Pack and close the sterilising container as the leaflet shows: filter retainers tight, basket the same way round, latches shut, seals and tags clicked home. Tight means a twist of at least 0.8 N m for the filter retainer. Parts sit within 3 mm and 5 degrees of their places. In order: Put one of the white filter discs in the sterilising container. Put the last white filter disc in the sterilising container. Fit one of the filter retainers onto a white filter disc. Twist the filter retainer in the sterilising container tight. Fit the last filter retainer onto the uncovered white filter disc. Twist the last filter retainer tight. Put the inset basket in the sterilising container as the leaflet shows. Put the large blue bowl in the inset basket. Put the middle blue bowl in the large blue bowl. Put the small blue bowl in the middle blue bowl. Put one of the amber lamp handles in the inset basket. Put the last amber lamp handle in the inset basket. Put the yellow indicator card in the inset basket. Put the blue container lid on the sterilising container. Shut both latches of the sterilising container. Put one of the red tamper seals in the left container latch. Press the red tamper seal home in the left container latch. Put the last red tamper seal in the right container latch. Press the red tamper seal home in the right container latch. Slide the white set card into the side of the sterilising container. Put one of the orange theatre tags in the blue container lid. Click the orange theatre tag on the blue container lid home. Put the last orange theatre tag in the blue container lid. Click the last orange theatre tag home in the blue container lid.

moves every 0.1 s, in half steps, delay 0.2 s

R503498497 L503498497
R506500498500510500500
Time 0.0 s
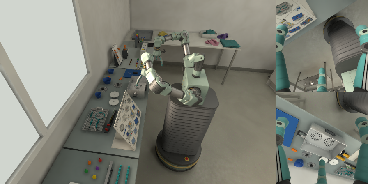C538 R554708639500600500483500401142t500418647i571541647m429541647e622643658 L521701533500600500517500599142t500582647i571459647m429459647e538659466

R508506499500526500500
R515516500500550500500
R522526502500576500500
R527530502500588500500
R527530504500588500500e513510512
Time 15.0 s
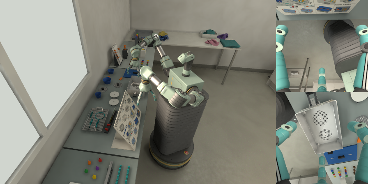C538 R497717598500600500444500583116t500434646i557533646m443533646e545646649 L517701483500600500465500594142t500582647i571459647m429459647e565659434

R410496491500550500500
R378498488500566500500
R359502485500578500500e404516421
R352512487500584500500e396536422
R364542488500590502500e394562436
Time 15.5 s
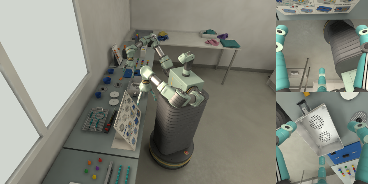C538 R484717597500600500466500594116t500434646i557533646m443533646e537645641 L518701483500600500465500594142t500582647i571459647m429459647e565659434

R384578491500594502500e401572443
R410612493500594502500e414578455
R430630494500592502500e425580461
R444642494502588502500e434584466
R452644495502586502500
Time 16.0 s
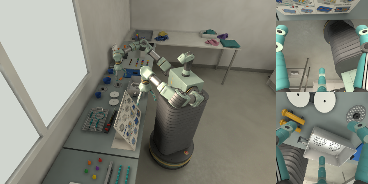C538 R455728595501600500532500595116t500434646i557533646m443533646e517656627 L517701483500600500465500594142t500582647i571459647m429459647e565659434

R458636496500578502500
R464622497500570502500
R472594498500554502500
R482564497500538502500
R492532497500522502500
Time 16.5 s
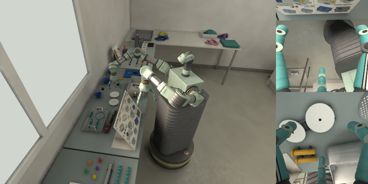C538 R444759594501600500581499558116t500434646i557533646m443533646e504673620 L517701482500600500465500594142t500582647i571459647m429459647e565659434

R498512498
R502500498
hold
hold
R517484509500488500500
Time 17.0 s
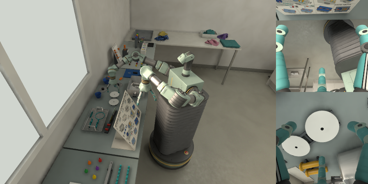C538 R441768593500600500590500543116t500434646i557533646m443533646e501679617 L518701483500600500465500594142t500582647i571459647m429459647e565659434

R534470517500472500500
R558446533500452500500
R576428545500434500500
R591414552500422500500
R597408553500414500500e578446590
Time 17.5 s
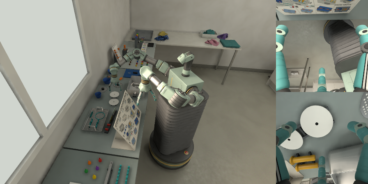C538 R447762597500600500581500559116t500434646i557533646m443533646e504675623 L517701482500600500465500594142t500582647i571459647m429459647e565659434

R603404541502410500500e583452585
R607402528502406500500
R610402510502406498500
R610402494502406498500
R610402478500408498500
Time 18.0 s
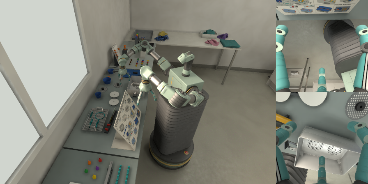C538 R468743606499600500527500596116t500434646i557533646m443533646e522662643 L517701483500600500465500594142t500582647i571459647m429459647e565659434

R608406465500412498500
R598416464502420498500
R586426466502430498500
R565444473502448498500
R545460480500464498500
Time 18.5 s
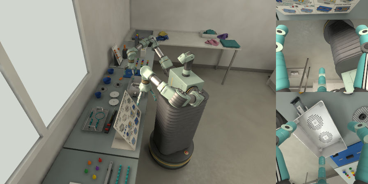C538 R490723601499600500462500593116t500434646i557533646m443533646e539653650 L518701483500600500465500594142t500582647i571459647m429459647e565659434

R526478488500480498500
R513488494
hold
hold
hold
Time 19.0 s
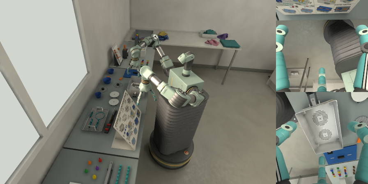C538 R497717598500600500443500582116t500434646i557533646m443533646e544649650 L517701483500600500465500594142t500582647i571459647m429459647e565659434

hold
Re499494492
R500496500e502486488
Re502484486
hold
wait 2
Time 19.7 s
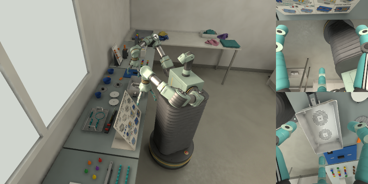C538 R497717598500600500443500582116t500434646i557533646m443533646e544647649 L517701483500600500465500594142t500582647i571459647m429459647e565659434

B501501500
B505508501
B512521501
B519534502
B523541503
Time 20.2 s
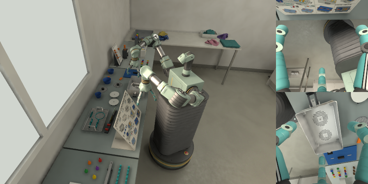C538 R497717597500600500443500582116t500434646i557533646m443533646e544647647 L517701481500600499465501594142t500582647i571459647m429459647e565659432

B523539503
B518530502
B509516501
hold
hold
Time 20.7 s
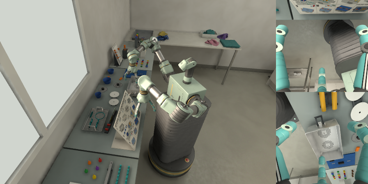C538 R492716570500600502442499582116t500434646i557533646m443533646e540646625 L514702454500600501464499593142t500582647i571459647m429459647e563659410

hold
hold
hold
hold
hold
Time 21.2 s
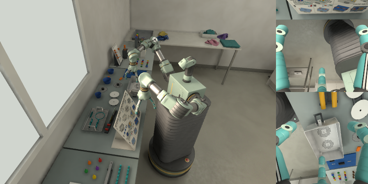C538 R493717574500600500442500582116t500434646i557533646m443533646e540647625 L514701459500600499464501593142t500582647i571459647m429459647e563659410

hold
hold
hold
hold
hold
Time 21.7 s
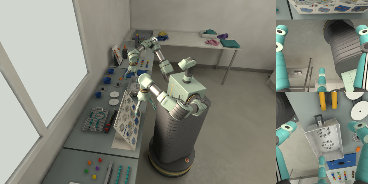C538 R493717573500600500442500582116t500434646i557533646m443533646e540647624 L514701458500600500464500593142t500582647i571459647m429459647e563659409

R491510495500518500500
R477524494500540500500
R455548491500572500500
R436566484500596500500
R422580480500616502500
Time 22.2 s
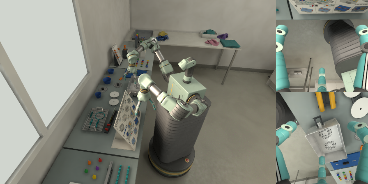C538 R490720572500600500455500589116t500434646i557533646m443533646e538647624 L514701458500600500464500593142t500582647i571459647m429459647e563659409

R414586479500626502500 L502498498
R412590478500632502500
R412590478500634502500
R412590478500634502500
R412590478500634502500e417556432
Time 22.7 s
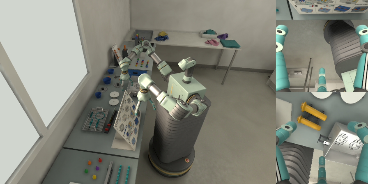C538 R472738568501600500541499591116t500434646i557533646m443533646e523651613 L514701458500600500464500593142t500582647i571459647m429459647e562659410

R412590478500634502500e420564429
R414588479500632502500e426570430
R422580480500620502500
R432568483500602502500
R451550488502578502500
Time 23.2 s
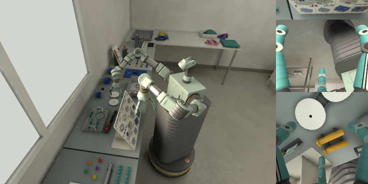C538 R452758564501600500599499515116t500434646i557533646m443533646e506663598 L514701458500600500464500593142t500582647i571459647m429459647e563659410

R467532491502554502500
R485516494500530502500
R494504497
hold
hold
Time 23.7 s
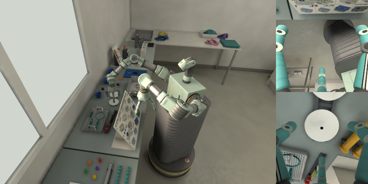C538 R443768562501600500595500467116t500434646i557533646m443533646e498672589 L514701458500600500464500593142t500582647i571459647m429459647e563659410

hold
R520482501500514500500e506492511
R538464506502532500500e520476529
R565434510502558500500e538454553
R587412514500576502500e555434561
R603396516500592502500e569432574
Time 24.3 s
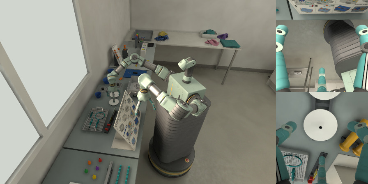C538 R445766562500600500592500460116t500434646i557533646m443533646e499670591 L514701458500600500464500593142t500582647i571459647m429459647e563659410

R610392519500600500500e578432571
R612390520500602498500e583432562
R612390520500604498500e590426548
R612388520500604498500e594428543
R612390520500602498500e594448549
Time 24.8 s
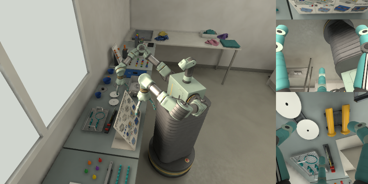C538 R465745566499600500548500412116t500434646i557533646m443533646e515655607 L514701458500600500464500593142t500582647i571459647m429459647e563659410

R604398518500594498500e588462546
R591412516500582498500e578468534
R569432511500564498500e560472517
R547452507500544498500
R528472502500524498500
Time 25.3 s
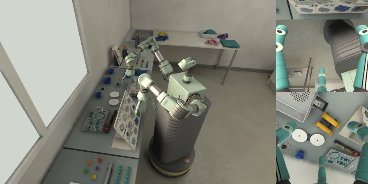C538 R488723570499600500478500403116t500434646i557533646m443533646e536644619 L514701458500600500464500593142t500582647i571459647m429459647e563659410

hold
hold
hold
hold
hold
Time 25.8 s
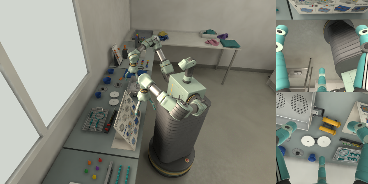C538 R494717571500600500459500409116t500434646i557533646m443533646e542641620 L514701458500600500464500593142t500582647i571459647m429459647e562659410

R502496498e490508502
R500496498e482520511
R500496500e479528517
R500496502500502500500e482524513
hold
hold
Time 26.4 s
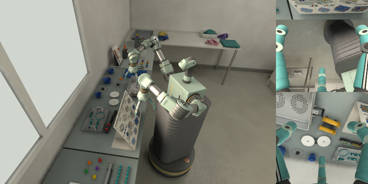C538 R494717571500600500459500409116t500434646i557533646m443533646e541644622 L514701458500600500464500593142t500582647i571459647m429459647e562659410

hold
R505498497
R505498497
hold
hold
hold
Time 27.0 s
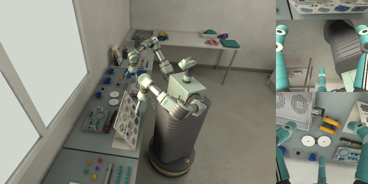C538 R493717571500600500458500409116t500434646i557533646m443533646e540645623 L514701458500600500464500593142t500582647i571459647m429459647e563659410

hold
R502496500
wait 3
R488512496500484500500
R471530491500468500500
R441558487500442500500
R420580483500424500500
R404598481500408500500
